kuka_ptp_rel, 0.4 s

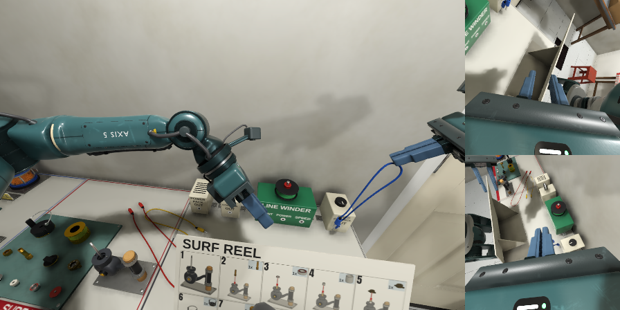R joints -32 123 22 88 -12 67 -86, 479 -296 366, 13 74 -66, 99 -17 0, 2. L joints 96 40 -89 119 -62 54 4, 340 -12 301, -18 -66 -73, -89 -22 41, 29. Torso joints 441. Base. Camera 117 13 588, 82 12 -56, 15 -99 0

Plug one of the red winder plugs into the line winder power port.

R: PTP_REL {A1 1.58, A2 -3.28, A3 -2.83, A4 9.39, A5 -3.09, A6 -7.56, A7 0.51}
R: GRIP(0.0)
L: PTP_REL {A1 5.15, A2 7.95, A3 -5.29, A4 7.26, A5 -15.28, A6 -1.96, A7 14.91}
